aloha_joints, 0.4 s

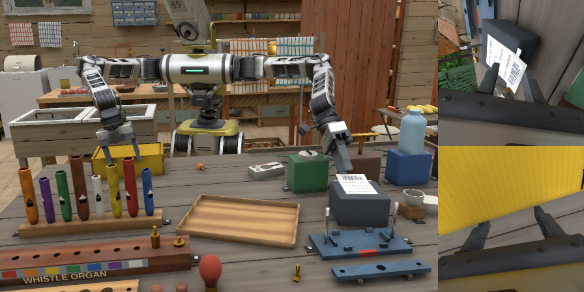R joints 97 25 -112 69 -65 70 17, 538 -123 66, -5 20 -98, -34 92 20, 79. L joints 101 65 -120 72 -112 38 -53, 595 552 98, 62 30 -72, -73 -12 -68, 41. Torso joints 379. Base. Camera 1571 428 469, -93 -21 -30, -22 98 -2
[1.769, 1.142, -2.097, 1.249, -1.956, 0.658, -0.925, 0.37, 1.699, 0.441, -1.957, 1.209, -1.142, 1.220, 0.300, 0.71, 0.379, 0.000, 0.000, 0.000]

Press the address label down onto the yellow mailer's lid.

[1.767, 1.143, -2.097, 1.253, -1.975, 0.651, -0.910, 0.28, 1.699, 0.441, -1.957, 1.209, -1.142, 1.220, 0.300, 0.71, 0.379, 0.000, 0.000, -0.001]
